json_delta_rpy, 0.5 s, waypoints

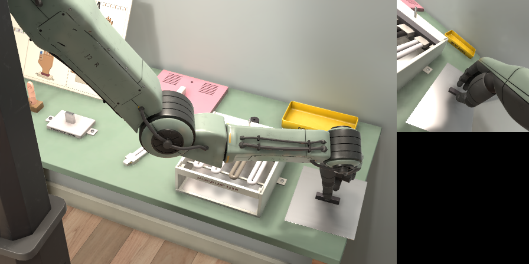R 416 -509 42, 0 0 -100, 100 -8 0, 16, tips 19 38 149, 31 72 150, 8 73 150, -13 50 68. Base. Camera -609 -530 1017, 73 25 -64, 33 -94 1

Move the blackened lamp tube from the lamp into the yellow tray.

{"arm": {"position": {"x": -0.3, "y": 0.2, "z": 24.7}, "rotation": {"roll": 0.1, "pitch": 0.1, "yaw": 0.1}, "grip": 0.32, "thumb": {"thumb_x": 1.0, "thumb_y": -10.0, "thumb_z": 0.0}, "index": {"index_x": 0.0, "index_y": 12.0, "index_z": 0.0}, "middle": {"middle_x": 0.0, "middle_y": 10.0, "middle_z": -0.3}, "ring": {"ring_x": 0.0, "ring_y": -1.8, "ring_z": 11.0}}}
